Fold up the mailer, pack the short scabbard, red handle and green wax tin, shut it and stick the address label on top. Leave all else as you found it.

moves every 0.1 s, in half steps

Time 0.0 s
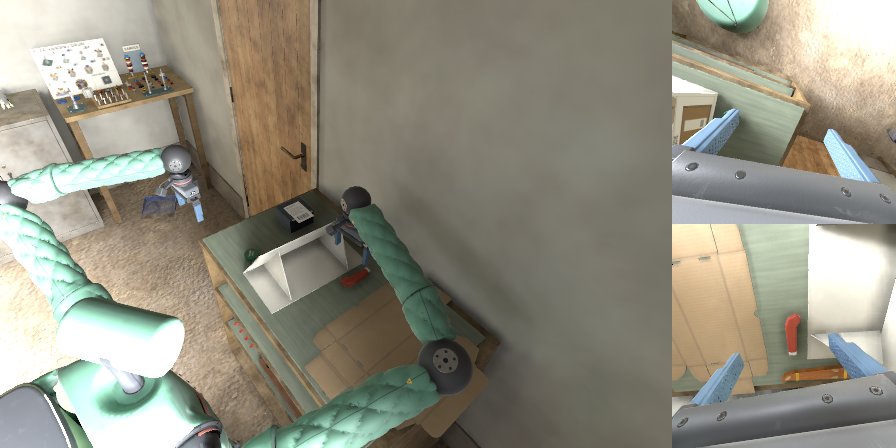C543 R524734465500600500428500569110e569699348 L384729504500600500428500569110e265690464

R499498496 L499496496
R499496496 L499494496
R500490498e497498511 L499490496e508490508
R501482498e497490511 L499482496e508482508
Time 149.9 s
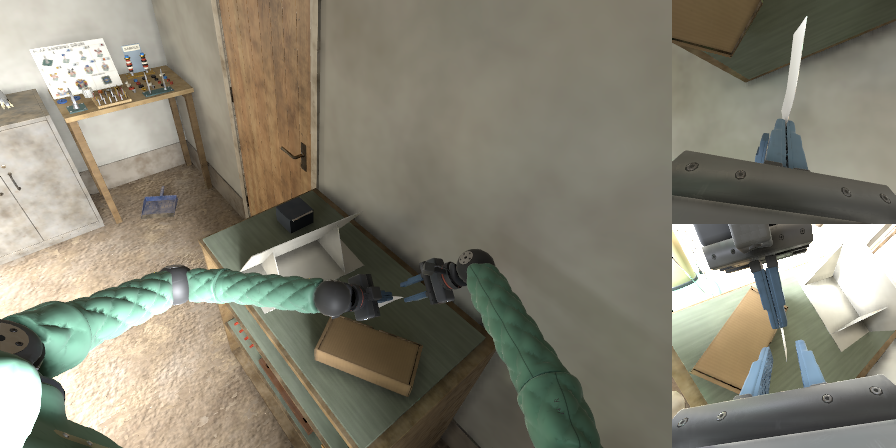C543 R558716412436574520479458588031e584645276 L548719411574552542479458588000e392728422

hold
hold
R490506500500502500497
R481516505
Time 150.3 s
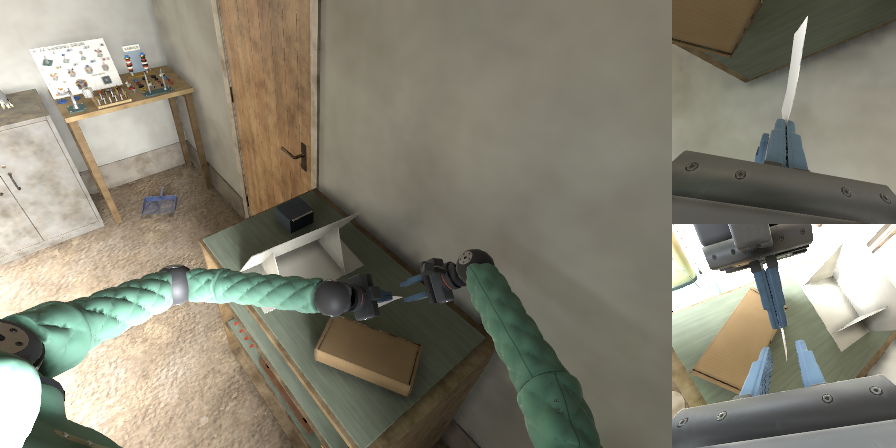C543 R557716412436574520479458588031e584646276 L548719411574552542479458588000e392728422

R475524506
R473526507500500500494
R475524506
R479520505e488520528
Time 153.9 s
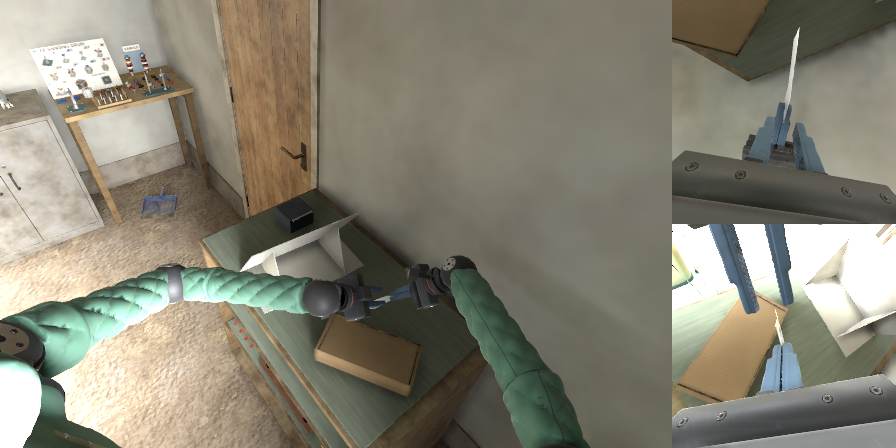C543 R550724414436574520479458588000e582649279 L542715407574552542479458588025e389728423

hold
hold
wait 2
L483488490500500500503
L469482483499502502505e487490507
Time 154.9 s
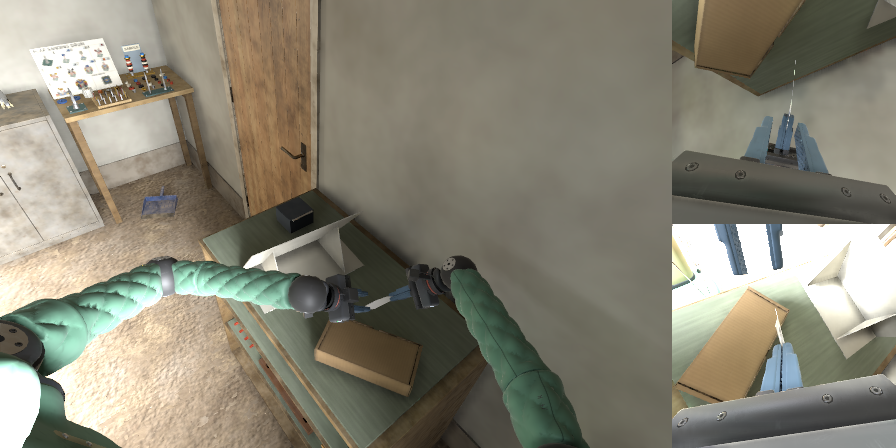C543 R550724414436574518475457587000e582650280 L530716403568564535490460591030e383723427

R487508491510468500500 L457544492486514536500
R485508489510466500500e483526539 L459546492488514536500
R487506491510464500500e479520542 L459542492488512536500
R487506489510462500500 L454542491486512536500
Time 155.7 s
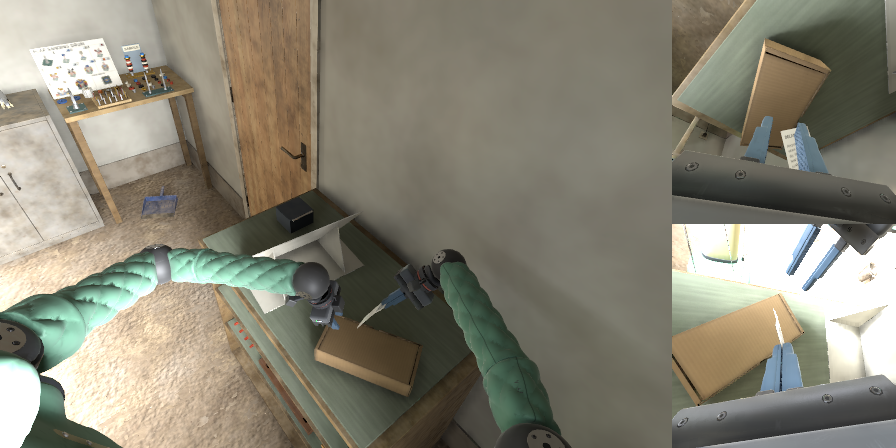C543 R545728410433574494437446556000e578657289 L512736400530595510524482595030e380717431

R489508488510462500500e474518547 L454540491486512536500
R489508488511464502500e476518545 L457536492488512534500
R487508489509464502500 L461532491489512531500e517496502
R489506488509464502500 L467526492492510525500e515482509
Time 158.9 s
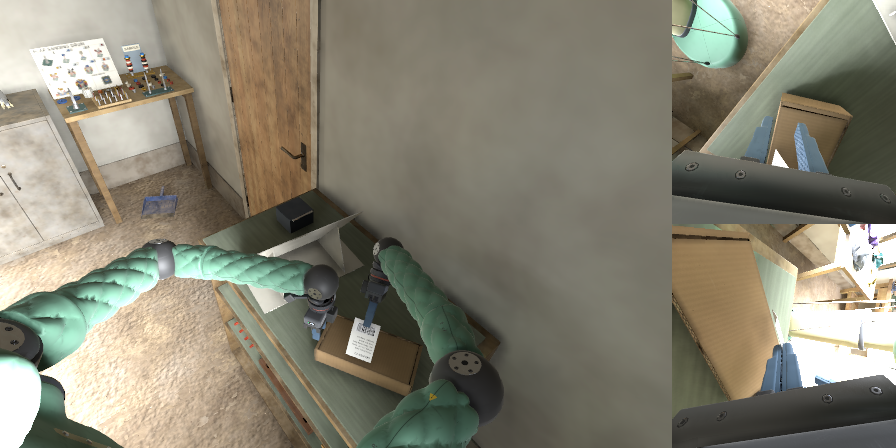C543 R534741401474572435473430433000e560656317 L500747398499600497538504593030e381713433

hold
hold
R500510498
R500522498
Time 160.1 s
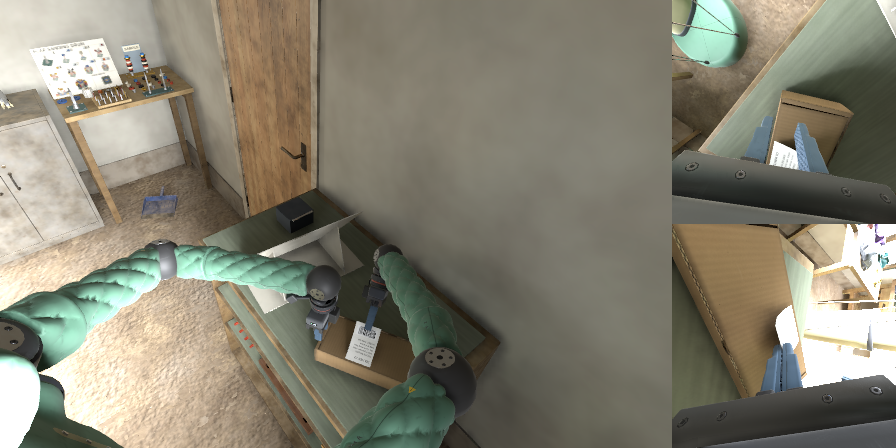C543 R536754406475571435474430433000e553665323 L502748398499600496538504593030e383714433

R506532509 L562520485
R506532507 L586528481500498500500
R503528503 L596532481
R502524500 L592532482
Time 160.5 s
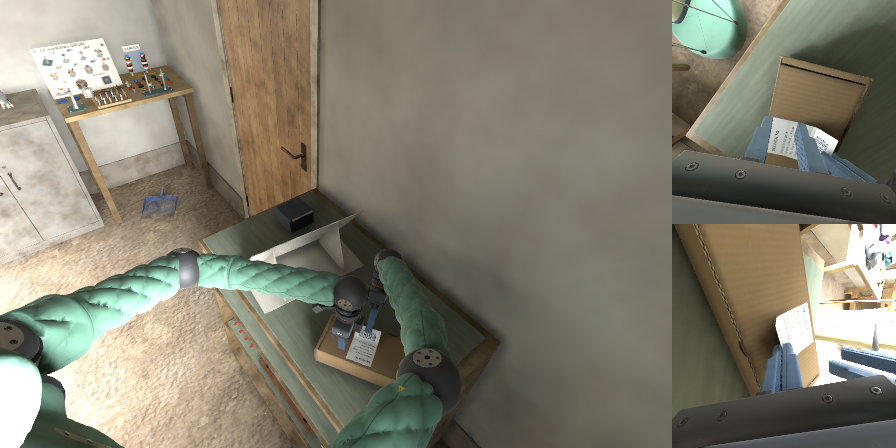C543 R537762408475571435474430433000e549671326 L521755395498600496537505593030e398717428

R499512496 L579536487
L562540493
L535540500
L511536503
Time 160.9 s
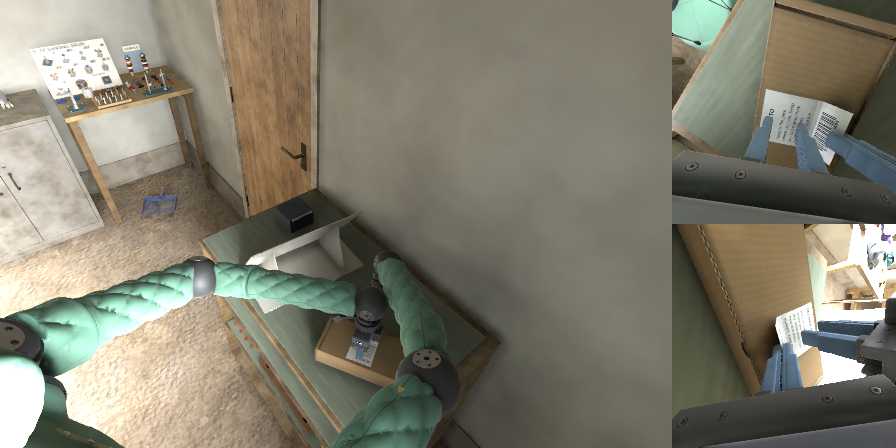C543 R537763408475572435474430433000e549672326 L532764395498600496537504593030e410720423

L501530504
L500522500
R499498496 L500512498
hold
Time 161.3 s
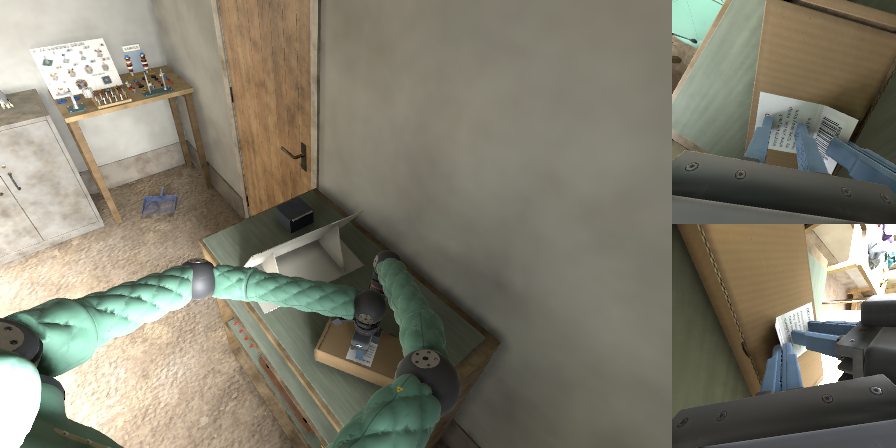C543 R537763408475572435474431433000e549672326 L532767395499600497537504593030e409721422

hold
R500492498498500499514 L501506498500500500500
R502486500498500499515
R505472511
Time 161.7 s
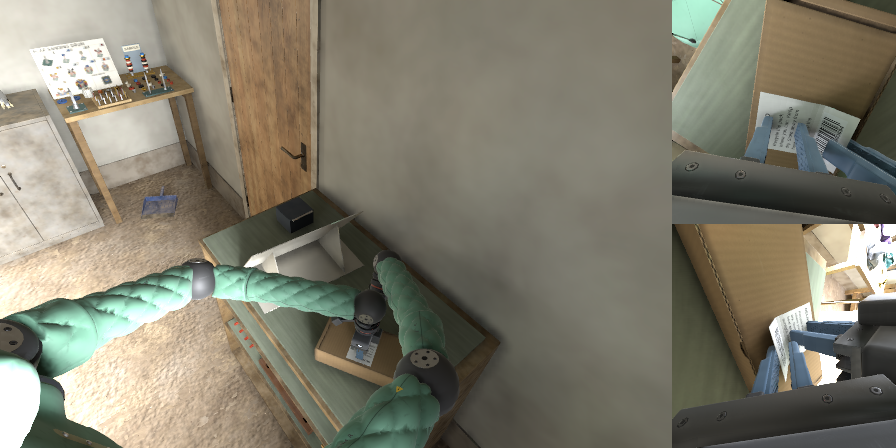C543 R537762408475572435474430433015e548672326 L532767395499600497537503593031e409721422

R514458523502502500510e462496538
R531444525504500501500 L499508494
R546442511509500504517
R565444488516500506500
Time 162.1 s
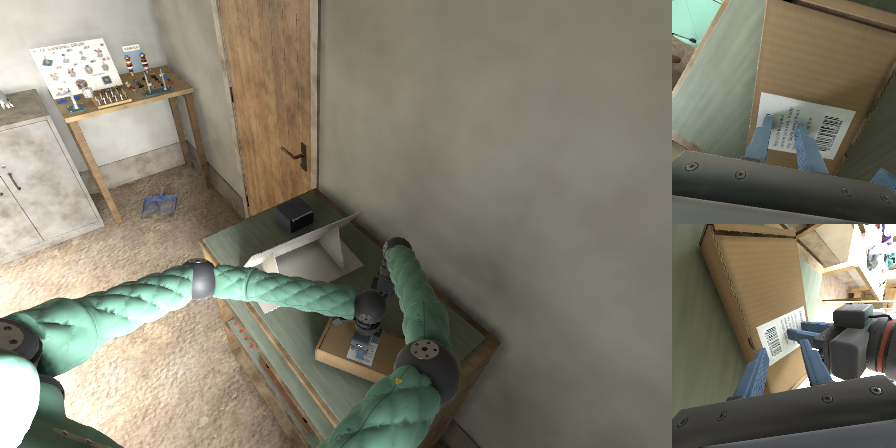C543 R544751413473574438475433430041e548667328 L532767395499600497537503593030e410721422

R580444472521500509516e542474463
R584444465521500509500e543474457
R583444468523500509516e541480457
R579446468521500509500e535488457
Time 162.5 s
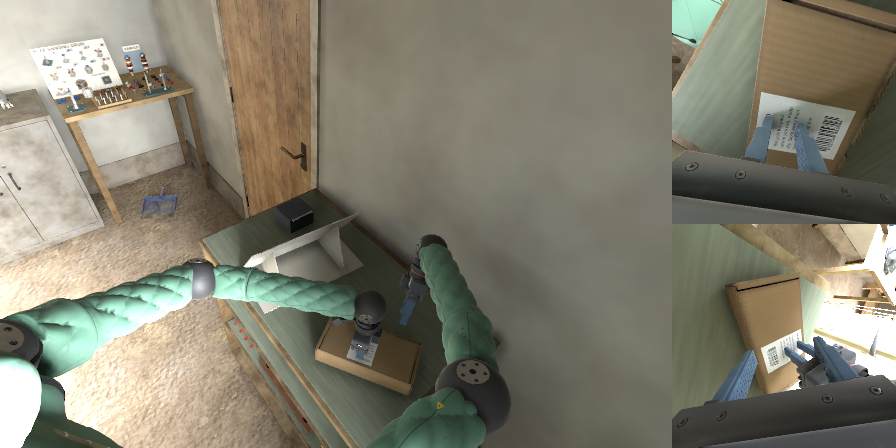C543 R562740407469581451479444420073e562658314 L532767395499600497537503593030e409721422

R571450470519500510506e526488465 L497504497
R558458478516500506500e517496475 L500494500
R539472482511500503500e506506490 L501482506
R516484490505500503500e492514510 L508480525
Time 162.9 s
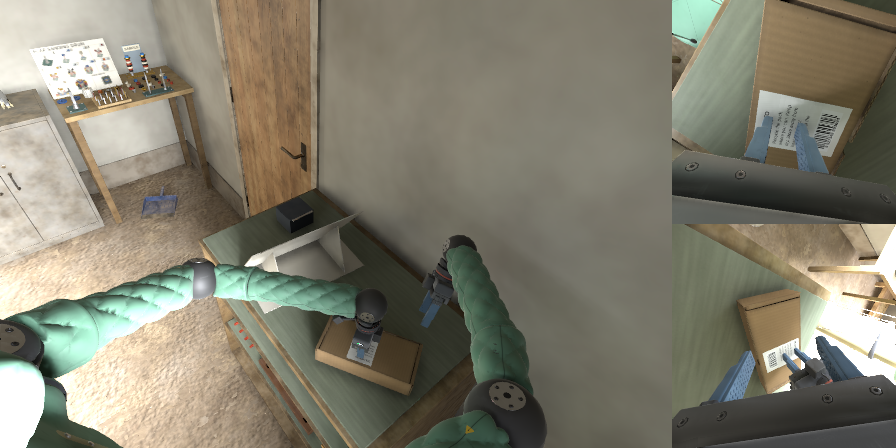C543 R574733403465584459482451415079e570653304 L533765396499600497537504593030e409721423

Re484514520 L514486542
L514500542
L510510533
L506514515
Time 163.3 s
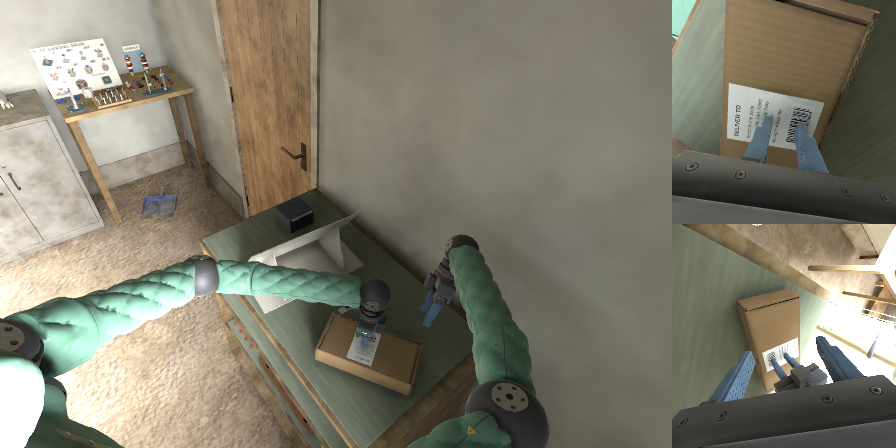C543 R574733403464584459482451415079e570653303 L536766405499600496537504593030e411718424

L501516504
L499510496
hold
hold
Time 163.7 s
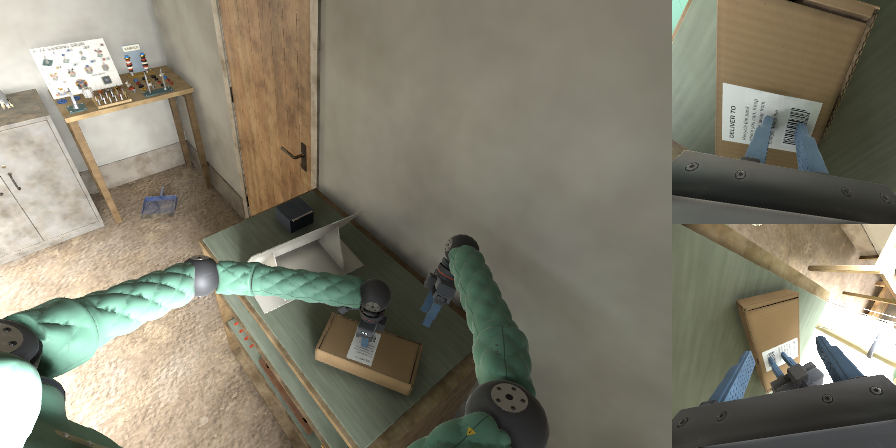C543 R574732403464584459482451415079e570653303 L536767405499600497537503593030e411719423

hold
hold
L497488497
L497468497500500500505
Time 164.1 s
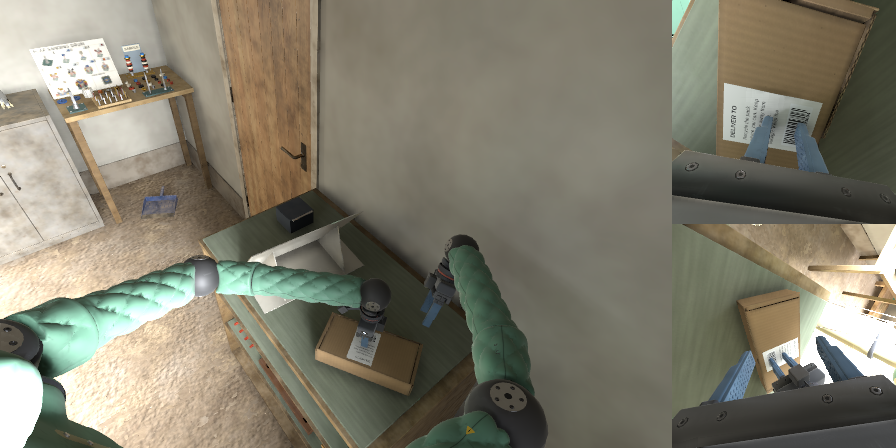C543 R574733403464584459482451415079e570653303 L536766405499600497537504593030e411719423

L492440500
L484424504500500500523
L466412512e490464525
L449408519500500500519
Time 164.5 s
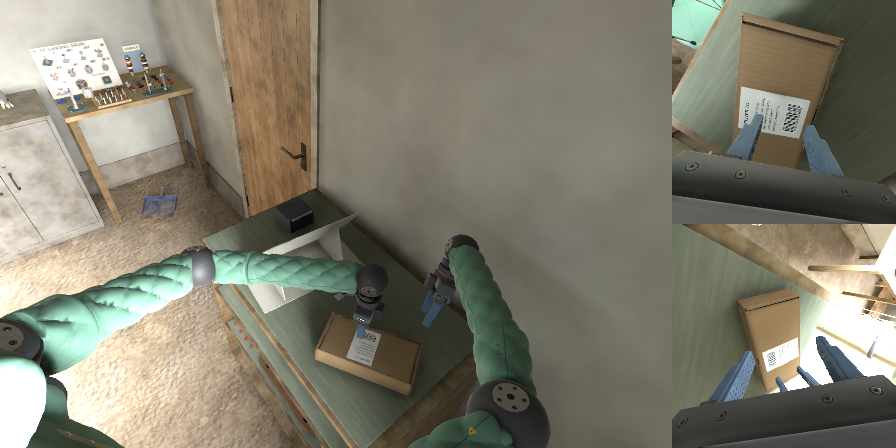C543 R574733403464584459482451415079e570653303 L531750407499600497537503593063e409713428

L438406525e465458533
L442414522500500500508e467438541
L455432517e476440535
L470452511
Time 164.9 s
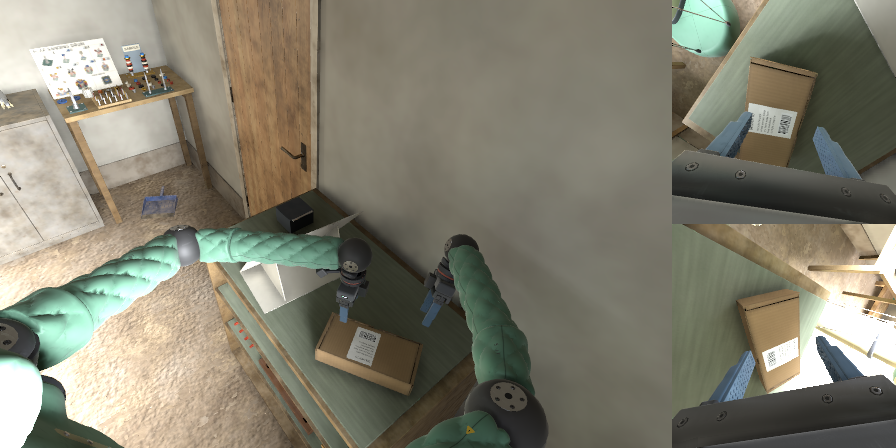C543 R574732403464584459482451415079e570653303 L520734412499600497537503593080e399702436

L486476503
hold
hold
hold
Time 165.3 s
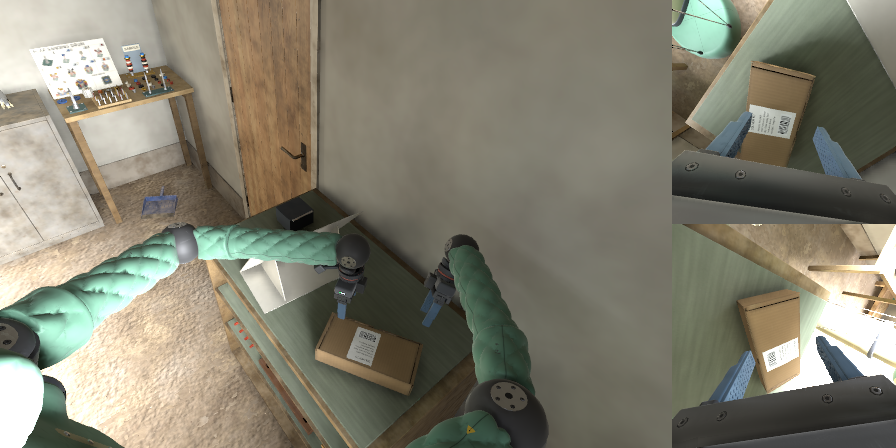C543 R574733403464584459482451415079e570653303 L519732412499600497537503593080e398700437

hold
hold
hold
hold
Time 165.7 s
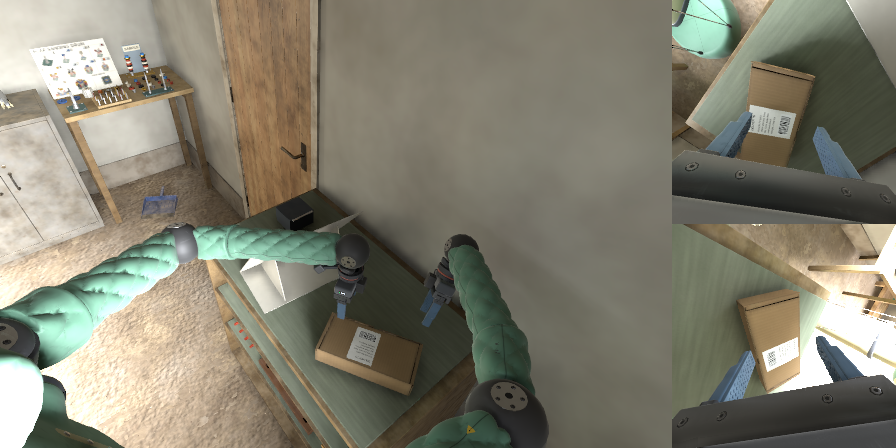C543 R574733403464584459482451415079e570653303 L519732412499600497537503593080e397700437

hold
hold
hold
hold
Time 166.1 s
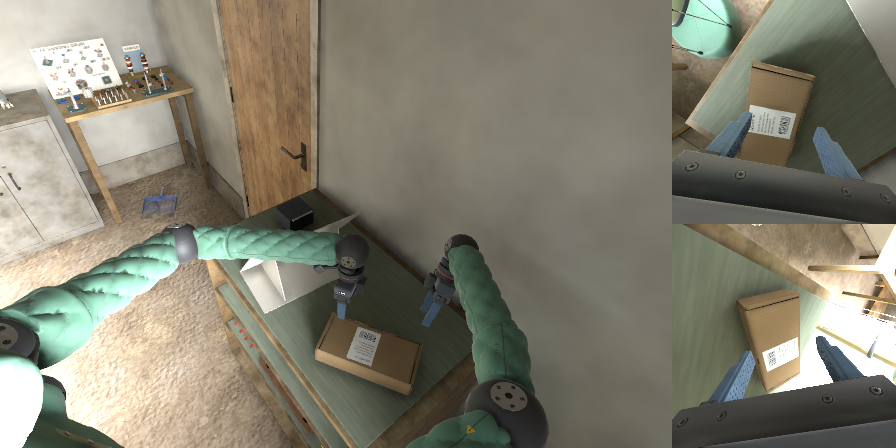C543 R574733403464584459482451415079e570653303 L519732412499600497537503593080e397700437

done
